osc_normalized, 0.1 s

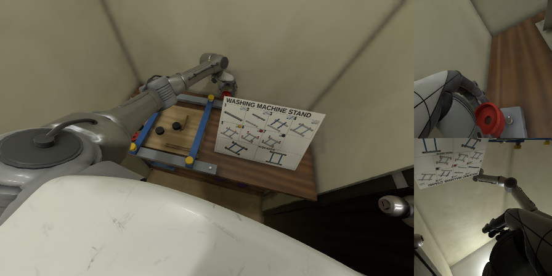R 81 -291 192, 44 -35 82, 52 85 9, 104, tips 9 -10 133, 25 112 135, 7 113 135, -11 113 131. L 806 178 104, 0 0 -100, -58 82 0, 50, tips 13 -17 134, 26 -83 136, 7 -82 135, -11 -47 60. Base. Camera 117 26 718, 49 20 -85, 38 -93 0

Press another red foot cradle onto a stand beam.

[0.000, 0.000, 0.000, 0.000, 0.000, 0.000, -1.00, 0.000, 0.000, 0.000, 0.000, 0.000, 0.000, 0.000, 0.000, 0.000, 0.000, 0.000, 0.000, -0.038, -0.024, -0.040, -0.007, -0.003, 0.000, 0.33, 0.000, 0.000, 0.000, 0.000, 0.000, 0.000, 0.000, 0.000, 0.000, 0.000, 0.000, 0.000, 0.000, 0.000, 0.000]
